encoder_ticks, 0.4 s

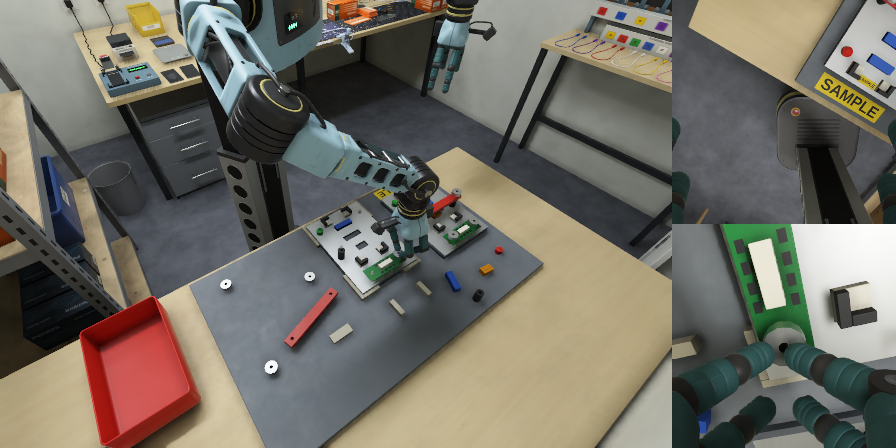R joints 74 41 -111 83 80 -53 -90, 490 -216 76, 5 6 -100, -73 68 0, 5, tips 18 -13 131, 19 8 128, -19 13 131, -19 -13 131. L joints 96 52 -97 113 -87 87 -29, 436 183 315, 0 0 -100, 0 -100 0, 112, tips 19 66 131, 19 -66 131, -19 -66 131, -19 66 131. Torso joints 867. Base. Camera 550 -733 716, -29 60 -75, 91 42 -1
2892,2513,782,2990,2963,1445,1024,5,18,-13,131,19,8,128,-19,13,131,-19,-13,131,3140,2638,948,3334,1054,3035,1717,112,19,66,131,19,-66,131,-19,-66,131,-19,66,131,867,0,0,2048

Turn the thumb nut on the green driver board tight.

2870,2518,806,2990,2882,1410,1782,23,18,-17,132,19,23,134,-19,14,131,-19,-14,131,3140,2637,948,3332,1055,3036,1716,112,19,66,131,19,-66,131,-19,-66,131,-19,66,131,867,0,0,2048
